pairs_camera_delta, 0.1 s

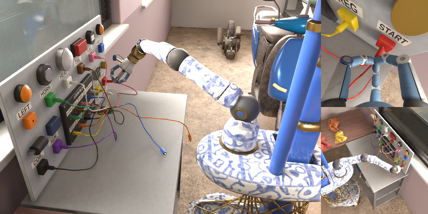R -250 -134 1500, -66 72 22, -4 -33 94, 0, tips 0 -7 133, 8 2 130, -3 6 134. Base. Camera 742, 1 -86 -51

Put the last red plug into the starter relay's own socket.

position x=-12 y=+2 z=-3 rotation rx=+0.1 ry=-0.3 rz=+1.0 grip=+9 thumb thumb_x=+0 thumb_y=+15 thumb_z=-12 index index_x=-16 index_y=-6 index_z=-13 middle middle_x=+21 middle_y=-17 middle_z=-23
